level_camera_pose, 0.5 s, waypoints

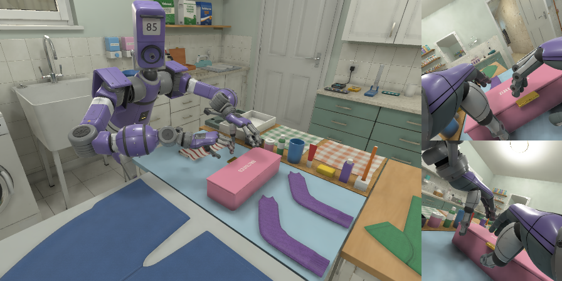R 65 448 804, 69 72 11, 72 -67 -16, 50, tips 15 14 125, 21 79 126, 4 79 125, -12 79 122. L 140 433 828, 20 89 -41, -63 44 64, 96, tips 15 12 123, 21 -106 124, 4 -106 125, -12 -107 122. Base. Camera 542, 1 45 89, 100 -3 0
R516612451569572511572433484050t500500500i500500500m500500500r500500500 L535608457520589459437544564096t500500500i500500500m500500500r500500500 B500500500

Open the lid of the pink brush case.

R516612451568572511573433483060t500480500i496520500m502467468r502467475 Lt500501500i500500499
